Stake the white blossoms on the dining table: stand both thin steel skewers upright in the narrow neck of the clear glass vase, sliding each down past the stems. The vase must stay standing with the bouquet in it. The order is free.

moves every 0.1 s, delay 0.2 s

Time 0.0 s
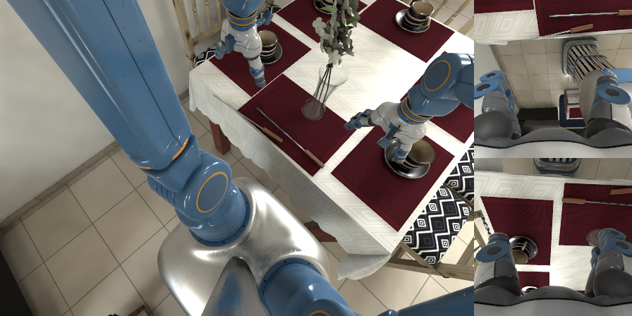C569 R588628308500600500432500573115t500428616i515570617m485570617e578534242 L502614355500600500568500427114t500572616i515429617m485429617e462522301

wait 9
L499500501
R498501501500497500500t500505500i500494500m500494500 L496504507
R496503502500493500500t500511500i500488500m500488500 L493508515
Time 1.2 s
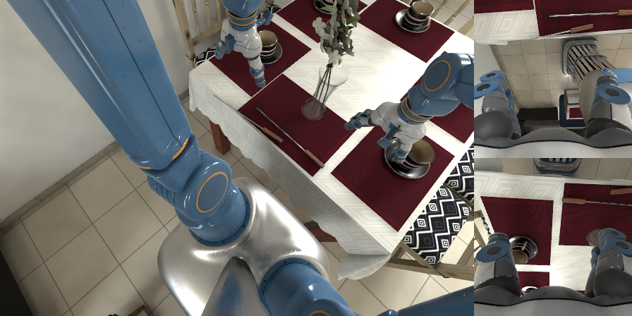C569 R588628308500600500432500573115t500428616i515570617m485570617e578534242 L502614355500600500568500427114t500572616i515429617m485429617e462522301

R495505503500489500500t500511500 L489512524
R494506503500486500500t500510499i500490499m500490499 L487515531
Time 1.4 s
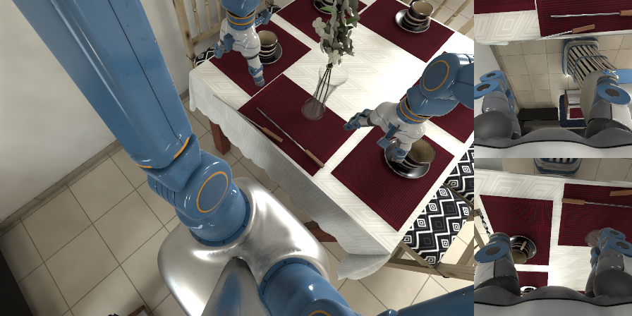C569 R587629308500600500429500570114t500431616i515567618m485567618e578534243 L501615357500600500568500427114t500572616i515429617m485429617e462522302

R493508504500484500500t500510499i500490499m500490499 L485518536
R492510505500483500500t500511500i500489500m500489500 L483519538
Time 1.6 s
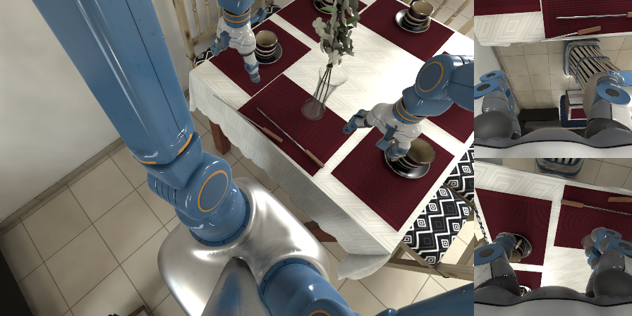C569 R586630309500600500423500563099t500438616i515560618m485560618e578534243 L498618363500600500568500427114t500572616i515429617m485429617e464523305

R492512505500482500500t500511499i500488498m500488498 L482519539
R492513505500482500500t500512497i500488496m500488496 L483519538
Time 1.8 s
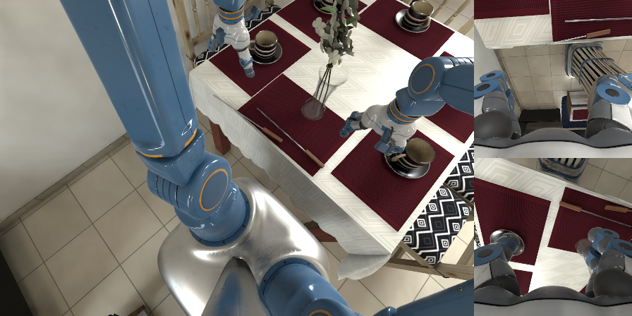C569 R585632310500600500415500553088t500443616i515554617m485554617e579535245 L495622372500600499568500427114t500572616i515429617m485429617e467525311

R491513505500483500500t500512495i500488494m500488494 L484517534
R491514505500483500500t500513492i500487493m500487493 L486515529
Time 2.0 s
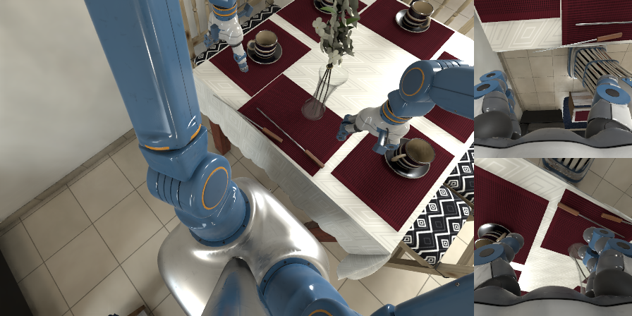C569 R583635311500600500408500540075t500450616i515548617m485548617e580537246 L491627380500600499568500427114t500572616i515429617m485429617e470529318

R491516505500482500500t500512494i500489495m500489495 L490511522
R491517505500482500500t500502500i500498500m500498500 L493508516
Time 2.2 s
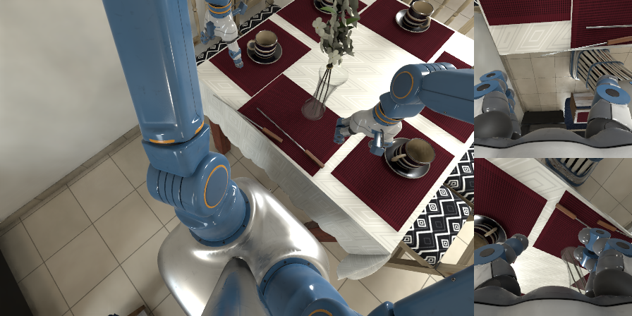C569 R581638312500600500404500528061t500457613i515541613m485541613e580539248 L487631388500600499568500427114t500572616i515429617m485429617e472533324

R491517505501483500500t500508498i500494498m500494498 L496504508
R491517505501483500500t500503499i500497499m500497499 L499501502
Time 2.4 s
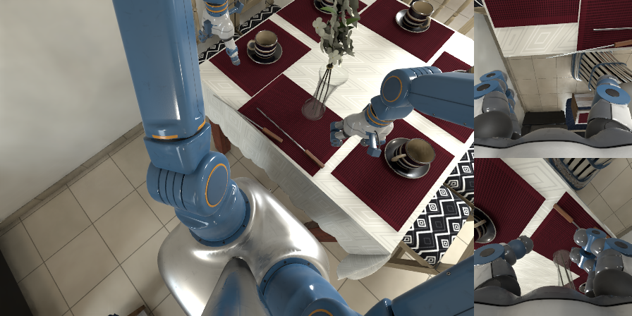C569 R579642313500600499401500514048t500464609i515534610m485534610e581541251 L485633392500600499568500427114t500572616i515429617m485429617e472536328

R491518504500483500500t500502498i500497499m500497499
R492519504500483500500t500503498i500498499m500498499
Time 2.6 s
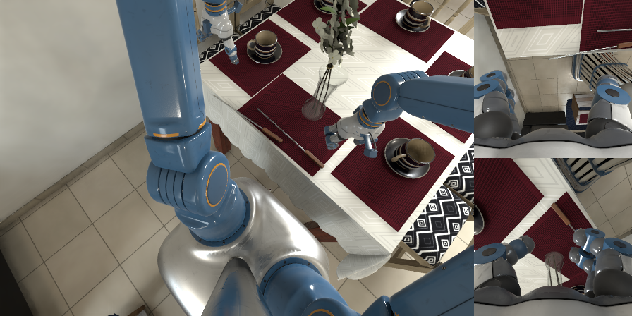C569 R577646315500600500400500500045t500465610i515533610m485533610e582543253 L485634394500600500568500427114t500572616i515429617m485429617e473538330

R493520505500482500500t500500499i500499500m500499500
R493521504500482500500
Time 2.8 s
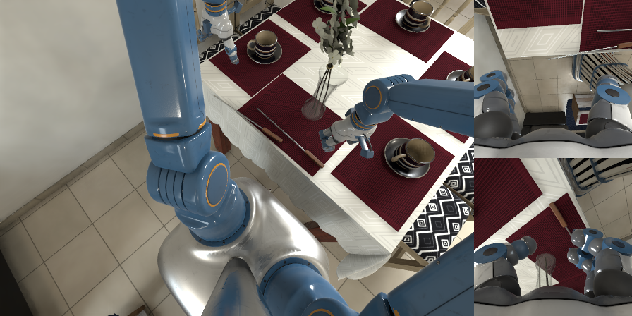C569 R575650316500600500401500487042t500467608i515531609m485531609e583546256 L485634394500600500568500427114t500572616i515429617m485429617e473538330

R493521503500483500500
R494521503501483500500
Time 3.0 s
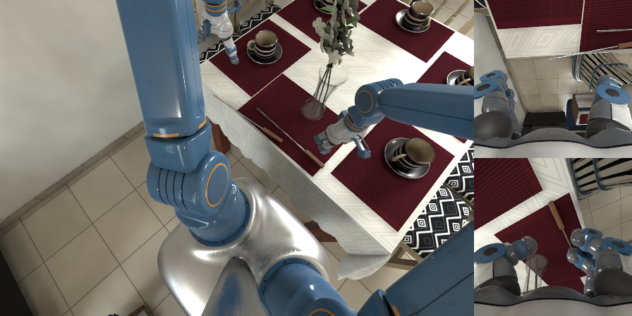C569 R573655317500600500404500473041t500468608i515531609m485531609e583549258 L485634394500600500568500427114t500572616i515429617m485429617e473538330

R495521503501482500500
R495521502500483500500
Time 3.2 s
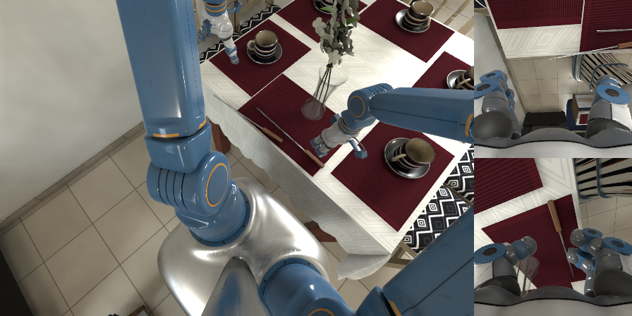C569 R572660318500600500408500460041t500467608i515531609m485531609e584553261 L485634394500600500568500427114t500572616i515429617m485429617e473538330

R496520502500485500500
R497518501500487500500
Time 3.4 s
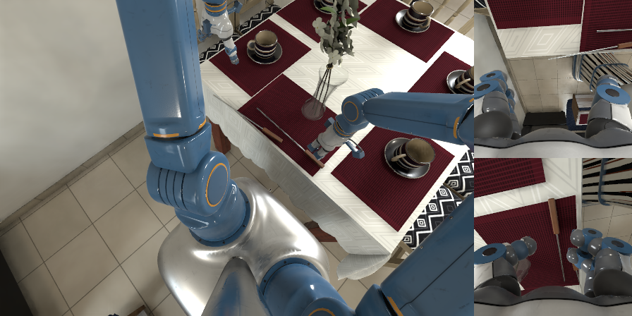C569 R571665318500600500415500448041t500467608i515531609m485531609e585556263 L485634394500600500568500427114t500572616i515429617m485429617e473538330

R499517500500491500500
R499516500500494500500
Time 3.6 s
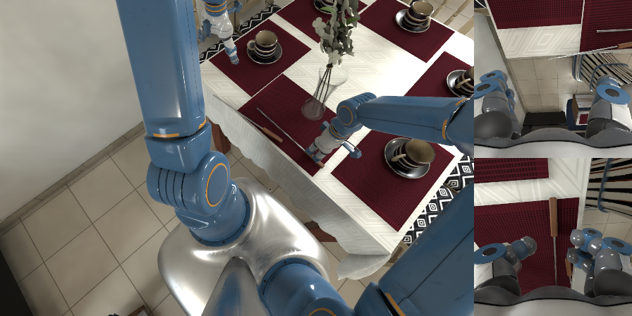C569 R570669319500600500421500438041t500467608i515531609m485531609e585559265 L485634394500600500568500427114t500572616i515429617m485429617e473538330

R499510500
hold
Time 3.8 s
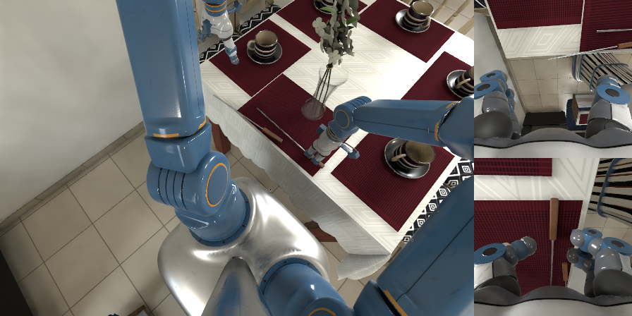C569 R570673319500600500425499434041t500467608i515531609m485531609e586562267 L485634394500600500568500427114t500572616i515429617m485429617e473538330

hold
hold
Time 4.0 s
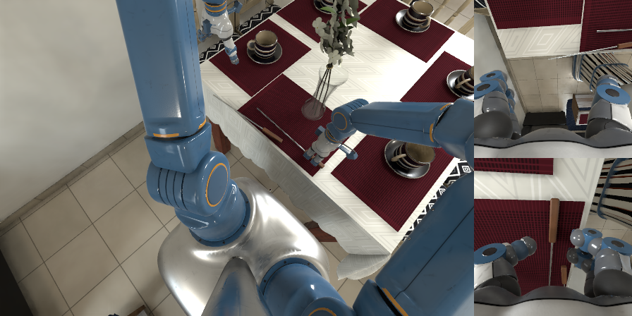C569 R570675319500600500426499433041t500467608i515531609m485531609e586564268 L485634394500600500568500427114t500572616i515429617m485429617e473538330

hold
R499510500t500505500i500495500m500495500
R499521500
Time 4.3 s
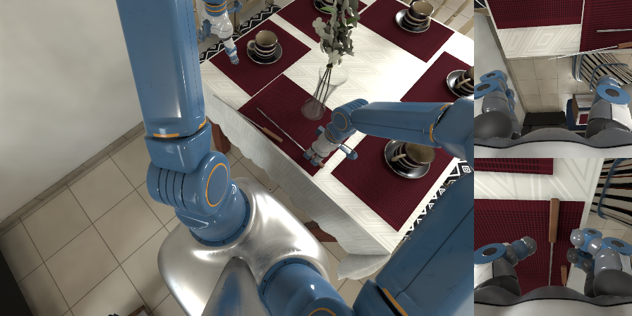C569 R570675319500600500426500433041t500467608i515531609m485531609e586564268 L485634394500600500568500427114t500572616i515429617m485429617e473538330

R499527500501501499500i500495500m500495500
R498527500t500505500i500495500m500495500
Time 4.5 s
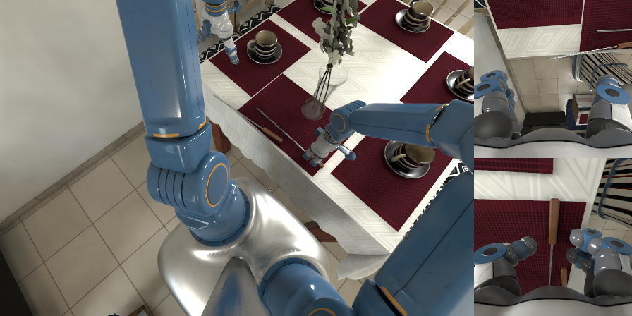C569 R570678319500600500426499433038t500469608i515529610m485529610e586565269 L485634394500600500568500427114t500572616i515429617m485429617e473538330

R499522500t500505500i500495500m500495500
R500515500i500495500m500495500
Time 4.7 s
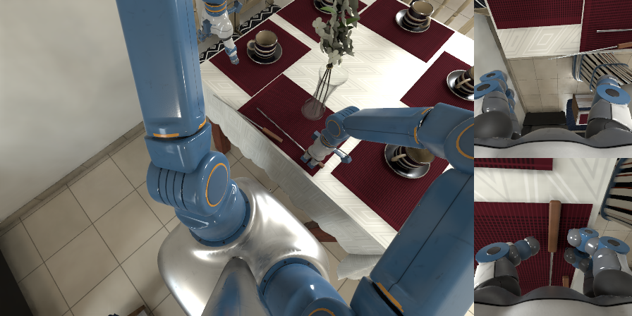C569 R569684319500600500426501433032t500472608i515526609m485526609e585569271 L485634394500600500568500427114t500572616i515429617m485429617e473538330

R500507499t500505500i500495500m500495500
Rt500505501i500495500m500495500
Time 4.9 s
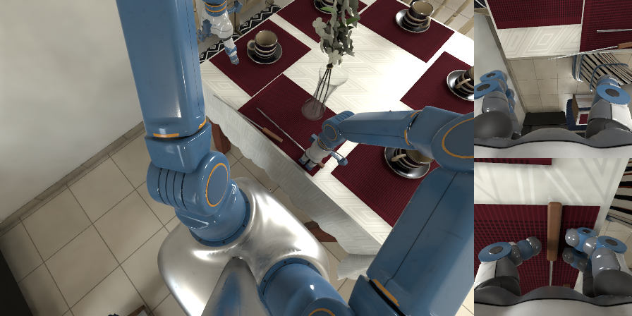C569 R569689319500600500426501433027t500474608i515524610m485524610e584573273 L485634394500600500568500427114t500572616i515429617m485429617e473538330

Ri500495500m500495500
R500500500t500505500i500494500m500494500
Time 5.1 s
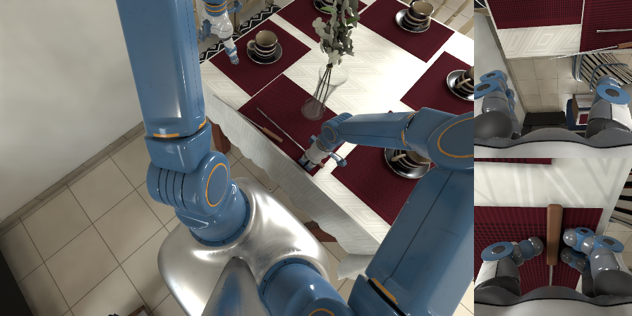C569 R569690319500600500426501433022t500477608i515521610m485521610e584574274 L485634394500600500568500427114t500572616i515429617m485429617e473538330

Rt500506500i500494500m500494500
Rt500506500i500494500m500494500
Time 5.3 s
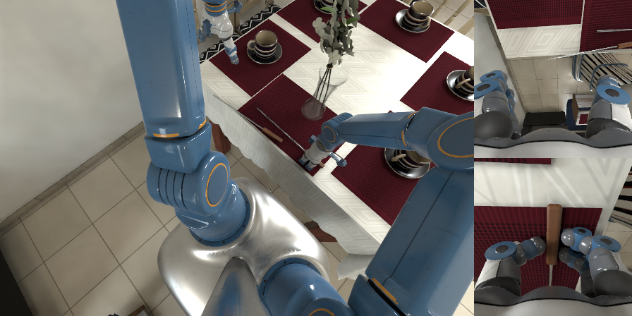C569 R569690319501600501426501433017t500479608i515519610m485519610e584574274 L485634394500600500568500427114t500572616i515429617m485429617e473538330

Rt500502499i500498499m500498499
Rt500505497i500495497m500495497
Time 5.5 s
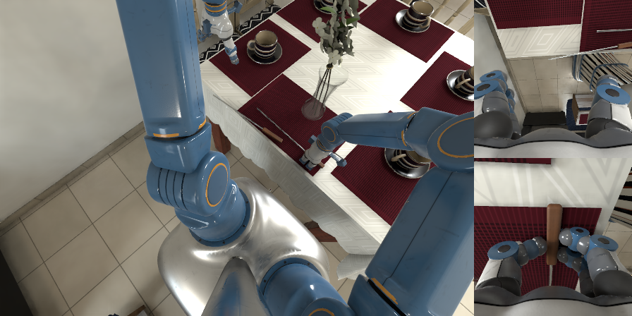C569 R569690319501600500426501433013t500481609i515517610m485517610e584574274 L485634394500600500568500427114t500572616i515429617m485429617e473538330

Rt500508494i500492495m500492495
Rt500509494
R499499500
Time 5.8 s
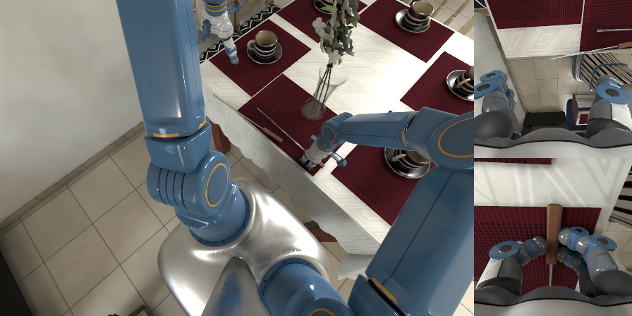C569 R569690319501600501426501433012t500482609i515516611m485516611e584574274 L485634394500600500568500427114t500572616i515429617m485429617e473538330

R499495500
R498490501
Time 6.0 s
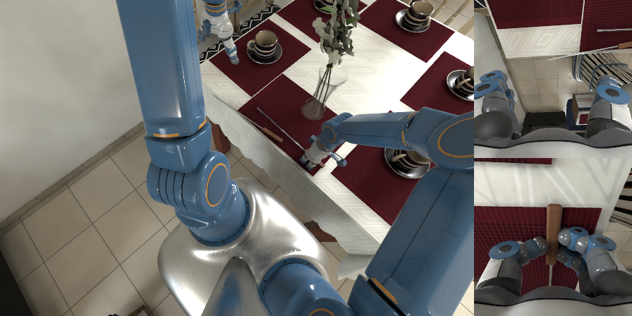C569 R569690319501600500426501433011t500482609i515515610m485515610e584574274 L485634394500600500568500427114t500572616i515429617m485429617e473538330

R496483501499501501500
R495475501498502503500
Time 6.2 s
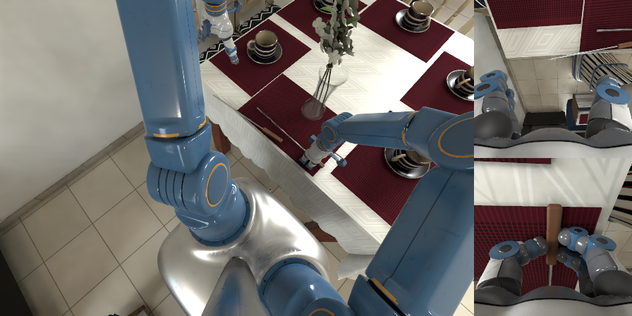C569 R569689319501600501426501433011t500482608i515515610m485516610e584573274 L485634394500600500568500427114t500572616i515429617m485429617e473538330

R494466502495504505500
R493460503493506507500
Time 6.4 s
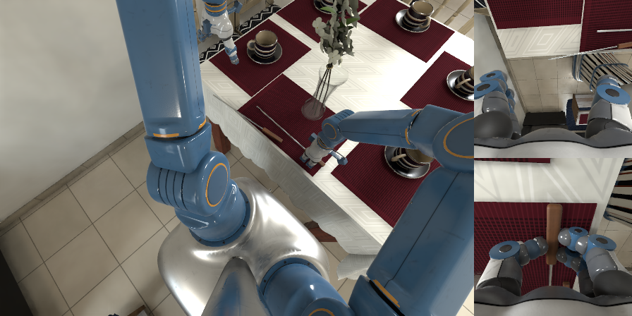C569 R568686319500600500425500434011t500482608i515515610m485516610e584571273 L485634394500600500568500427114t500572616i515429617m485429617e473538330

R492458503491508510500
R493458502489510511500
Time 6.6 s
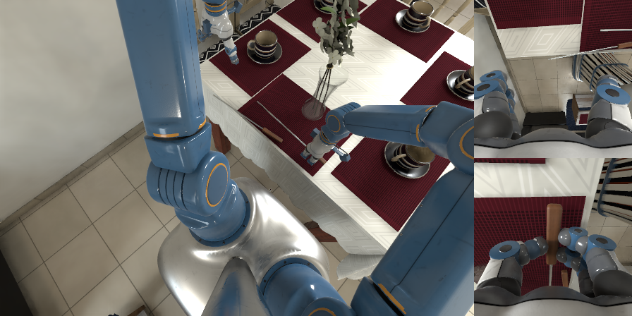C569 R567678320496600497423495436011t500482608i515515610m485516610e586568270 L485634394500600500568500427114t500572616i515429617m485429617e473538330

R493459502489510512500
R493461501490510512500
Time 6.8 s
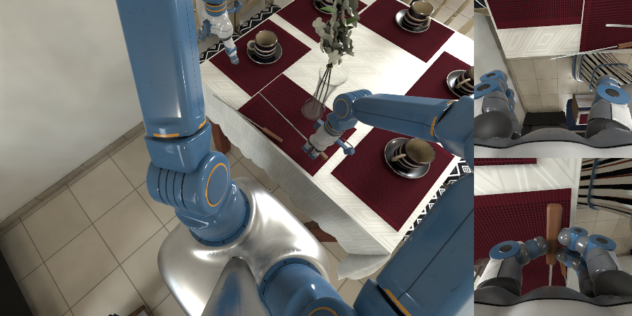C569 R565669320489599491420485441011t500482608i515515610m485516610e588566268 L485634394500600500568500427114t500572616i515429617m485429617e473538330

R494463501490510512500
R494465500489510512500
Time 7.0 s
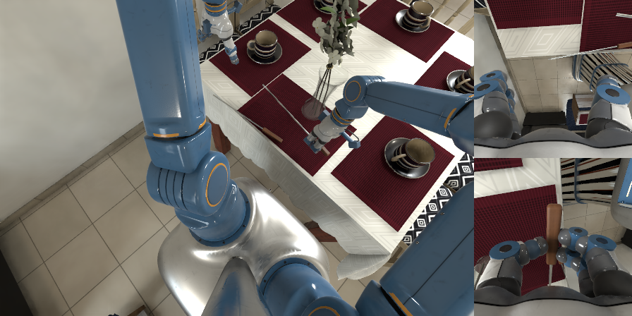C569 R564660321479596484418474449011t500482608i515515610m485516610e589565266 L485634394500600500568500427114t500572616i515429617m485429617e473538330

R494468500489510512500
R495470500489511512500
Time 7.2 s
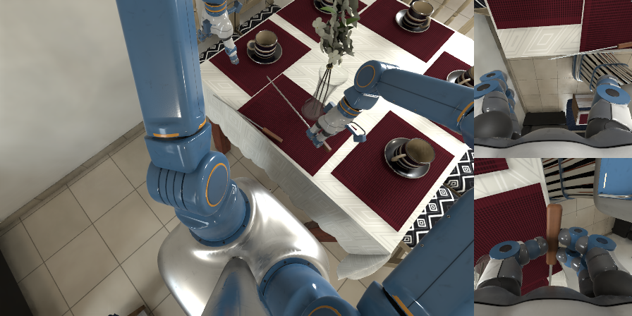C569 R563651321469593479417463458011t500482608i515515610m485516610e590565265 L485634394500600500568500427114t500572616i515429617m485429617e473538330

R496471500490511512500
R496472500490510512500
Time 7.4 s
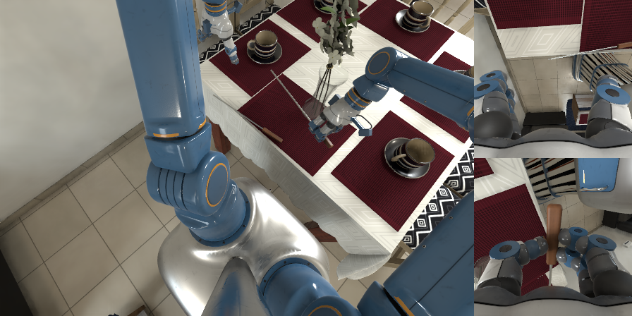C569 R561644321459587474418452468011t500482608i515515610m485516610e591565264 L485634394500600500568500427114t500572616i515429617m485429617e473538330

R496473499490510512500
R495474499490510512500
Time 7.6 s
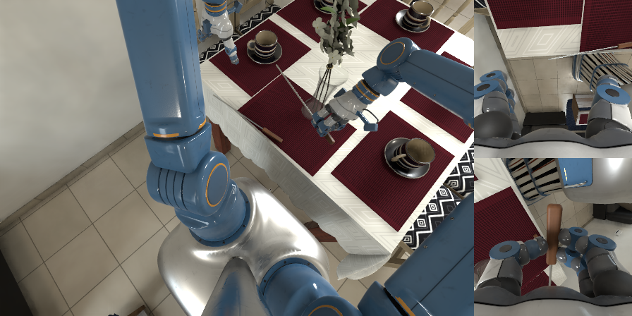C569 R560637321449581471421443479011t500482608i515515610m485516610e592566264 L485634394500600500568500427114t500572616i515429617m485429617e473538330

R496475499490510512500
R497477499490510512500
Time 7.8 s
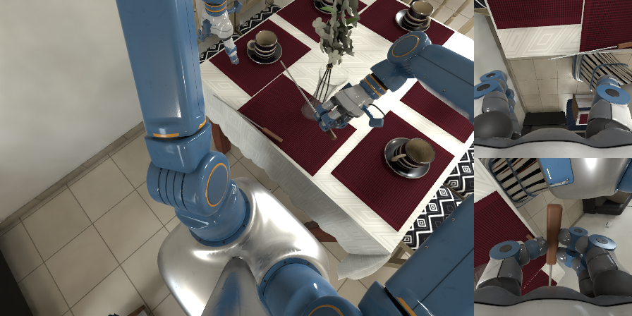C569 R560631321440574470425434490011t500482608i515515610m485516610e592567264 L485634394500600500568500427114t500572616i515429617m485429617e473538330

R497477499490509512500
R497478499490509512500
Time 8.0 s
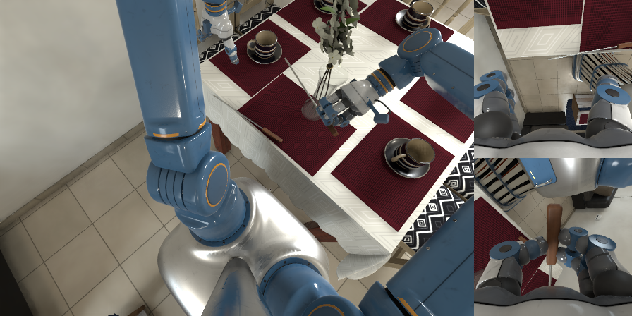C569 R559626321431565470431428501011t500482608i515515610m485516610e594568263 L485634394500600500568500427114t500572616i515429617m485429617e473538330

R497478499489510512500
R497479499489510511500
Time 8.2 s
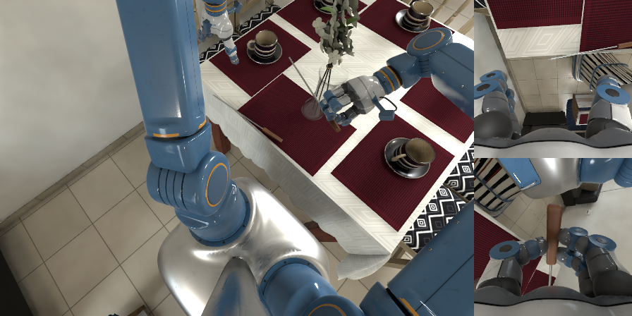C569 R558620321423556470438422512011t500482608i515515610m485516610e595569262 L485634394500600500568500427114t500572616i515429617m485429617e473538330

R497479499490510511500
R497479499490510512500
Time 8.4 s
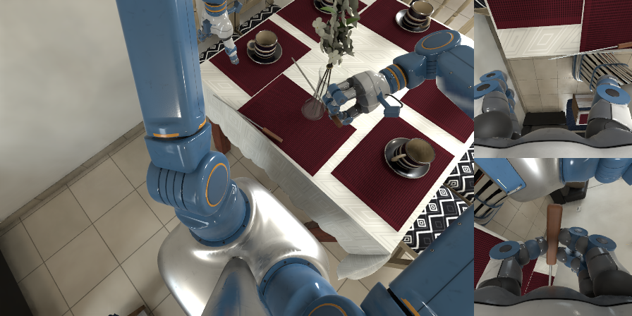C569 R557615321416546472447418523011t500482608i515516610m485515610e596570261 L485634394500600500568500427114t500572616i515429617m485429617e473538330

R498480499490510512500
R498480499490510511500
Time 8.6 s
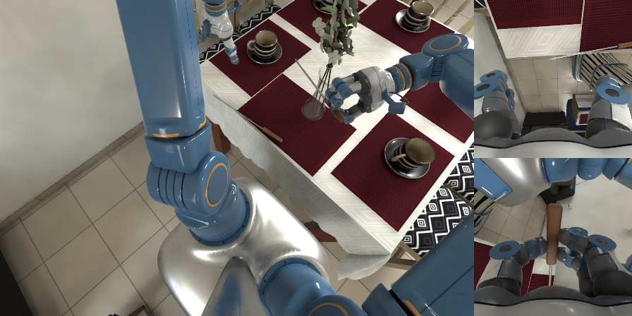C569 R557611321410537475456416533011t500482608i515516610m485515610e598570259 L485634394500600500568500427114t500572616i515429617m485429617e473538330

R498480499490511511500
R498481499490511512500
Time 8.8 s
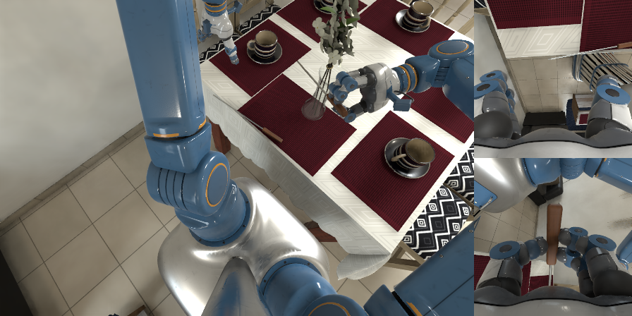C569 R556606320406527480467416543011t500482608i515516610m485515610e600571257 L485634394500600500568500427114t500572616i515429617m485429617e473538330

R498481499490510511500
R498480499490510511500
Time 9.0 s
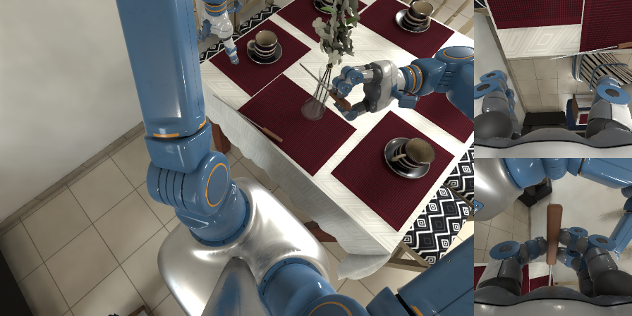C569 R556602320402517487478417552011t500482608i515516610m485515610e602570254 L485634394500600500568500427114t500572616i515429617m485429617e473538330

R498481499490511511500
R499481499490511510500
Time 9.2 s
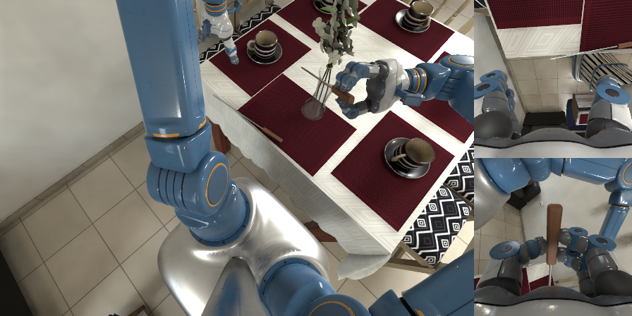C569 R556598320401508493490420560011t500482608i515516610m485515610e604569251 L485634394500600500568500427114t500572616i515429617m485429617e473538330

R500480499490511510500
R499480500490511510500
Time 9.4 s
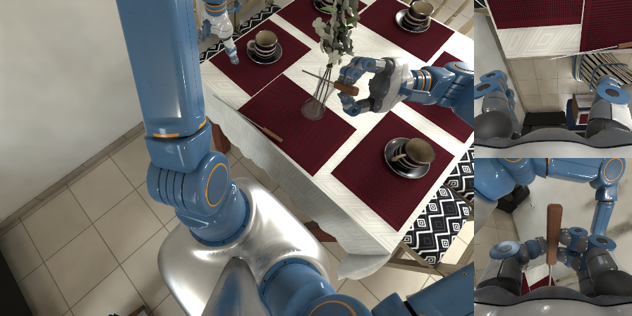C569 R555593320400499502502425566011t500482608i515516610m485515610e605567246 L485634394500600500568500427114t500572616i515429617m485429617e473538330

R499481500490512510500
R500481500490512510500
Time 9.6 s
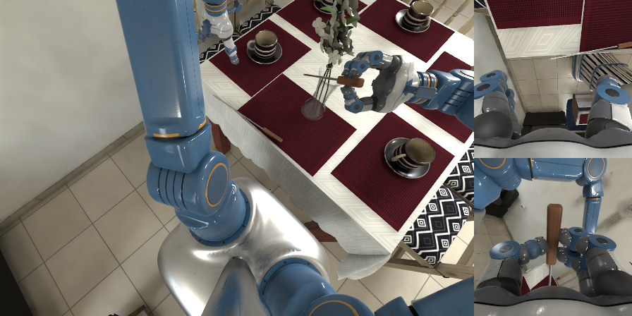C569 R555589320401492510513431571011t500482608i515516610m485515610e606565242 L485634394500600500568500427114t500572616i515429617m485429617e473538330

R501480500490513509500
R501480501490513508500
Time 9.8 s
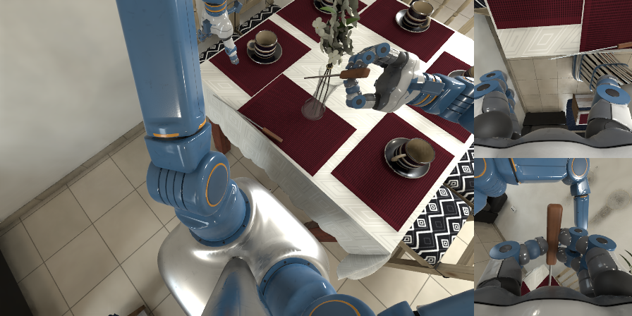C569 R555585320403486520525438575011t500482608i515516610m485515610e607562237 L485634394500600500568500427114t500572616i515429617m485429617e473538330

R501480502491514507500
R502479503491515506500
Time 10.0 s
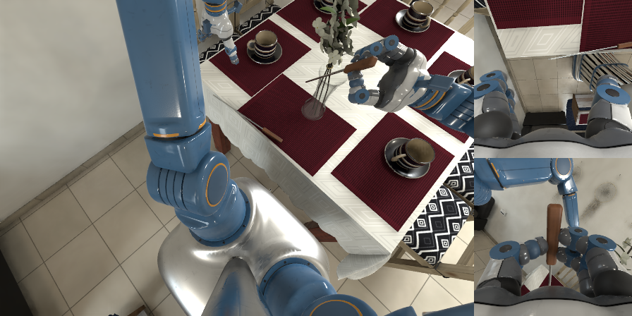C569 R555580320407481531537447576011t500482608i515516610m485515610e607559232 L485634394500600500568500427114t500572616i515429617m485429617e473538330

R503479503492515506500
R504480504494516505500
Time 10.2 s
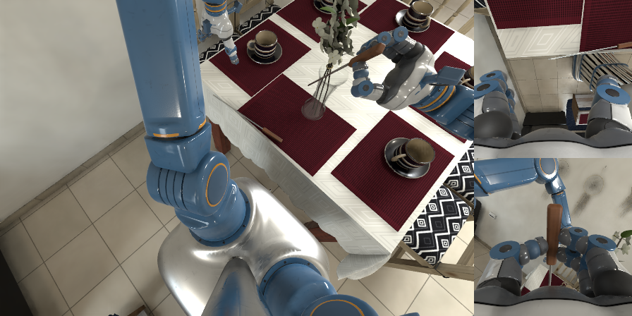C569 R555576321412478542547455575011t500482608i515516610m485515610e606555227 L485634394500600500568500427114t500572616i515429617m485429617e473538330

R506482506495517503500e486478481
R508484508496517503500e485479484
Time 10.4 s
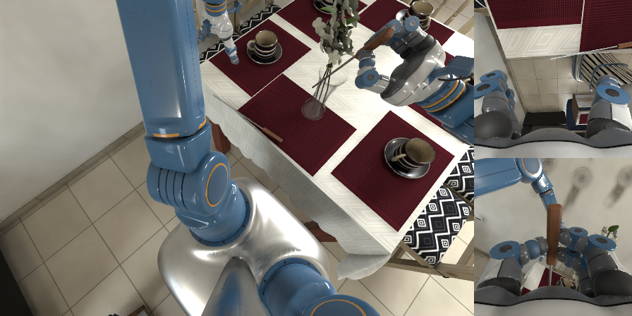C569 R556571322419478554558462572011t500482608i515516610m485515610e604550222 L485634394500600500568500427114t500572616i515429617m485429617e473538330

R511486511497515502500e490487490
R515489515498511501500e495495497
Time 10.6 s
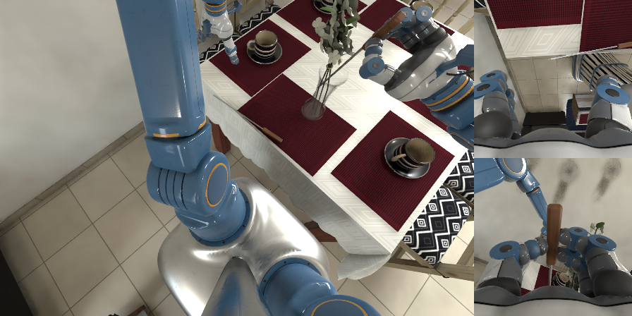C569 R558567323427478565568466565011t500482608i515516610m485515610e601546218 L485634394500600500568500427114t500572616i515429617m485429617e473538330

R517493516500506501500
R514497515
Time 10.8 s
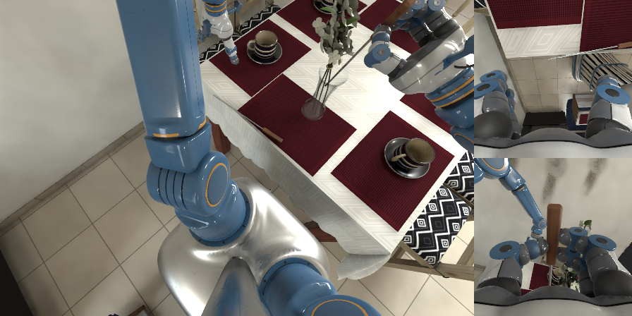C569 R560564325436479574576469557011t500482608i515516610m485515610e599542216 L485634394500600500568500427114t500572616i515429617m485429617e473538330

R508499509
R502500502
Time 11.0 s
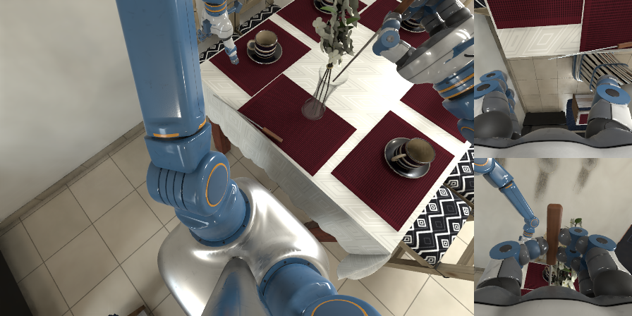C569 R564562329440479577579470554011t500482608i515516610m485515610e599543217 L485634394500600500568500427114t500572616i515429617m485429617e473538330

hold
hold
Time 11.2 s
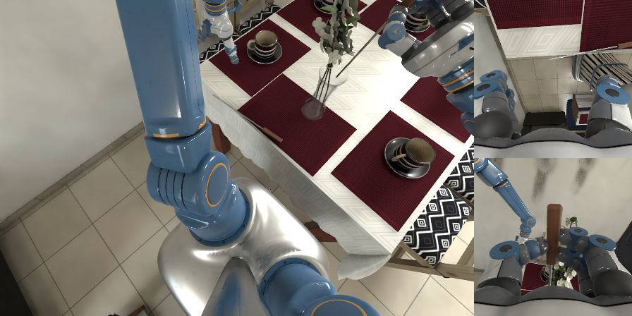C569 R566562331440478577579470554011t500482608i515516610m485515610e600544218 L485634394500600500568500427114t500572616i515429617m485429617e472538329

hold
hold
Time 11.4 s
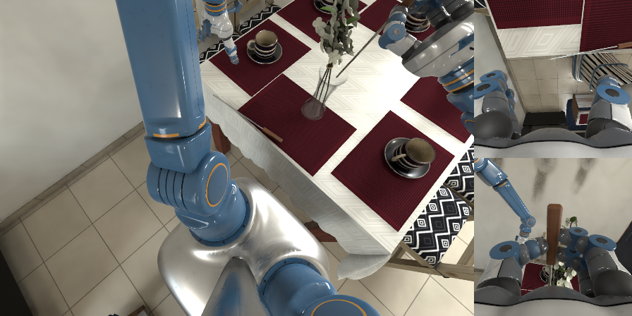C569 R566562331440478577579470553011t500482608i515516610m485515610e600544218 L485634394500600500568500427114t500572616i515429617m485429617e473538330

R501504502
R503508504500500501500
